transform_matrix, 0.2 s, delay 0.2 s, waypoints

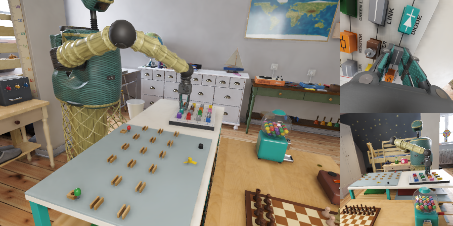R 606 262 46, 1 0 -100, -90 -43 0, 22. Base. Camera 1307 -754 441, -59 73 -34, 77 64 5
matrix: 0.434 -0.901 0.006 0.606 -0.901 -0.434 -0.004 0.262 0.006 -0.004 -1.000 0.046; gripper: 0.022
base: 0.000 0.000 0.000

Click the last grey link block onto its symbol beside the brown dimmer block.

matrix: 0.425 -0.905 0.000 0.606 -0.905 -0.425 -0.002 0.262 0.002 0.001 -1.000 0.039; gripper: 0.000
base: 0.000 0.000 0.001
